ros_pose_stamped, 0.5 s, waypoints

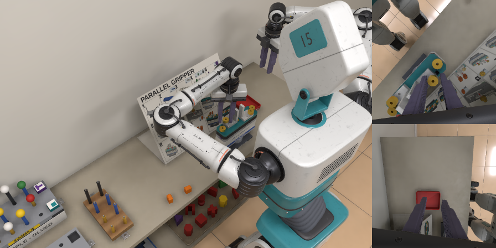R 470 -271 1060, 0 1 -100, -100 8 0, 35. L 387 25 1000, 0 0 -100, 56 83 0, 30. Base. Camera -320 747 2070, 54 -40 -74, -60 -80 0
right_pose: {position: {x: 0.4698, y: -0.2705, z: 1.0604}, orientation: {x: -0.679, y: 0.735, z: 0.004, w: 0.002}}
right_gripper: {position: 0.0354}
left_pose: {position: {x: 0.3873, y: 0.0253, z: 0.9998}, orientation: {x: 0.295, y: 0.955, z: 0.000, w: 0.002}}
left_gripper: {position: 0.0304}
base: {forward: 0.0000, left: 0.0000, turn_left: 0.000}

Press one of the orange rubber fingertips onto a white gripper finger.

right_pose: {position: {x: 0.4698, y: -0.2705, z: 1.0605}, orientation: {x: -0.679, y: 0.735, z: 0.004, w: 0.002}}
left_pose: {position: {x: 0.3852, y: 0.0324, z: 1.0640}, orientation: {x: 0.277, y: 0.961, z: -0.001, w: 0.003}}
base: {forward: -0.0001, left: 0.0000, turn_left: 0.000}
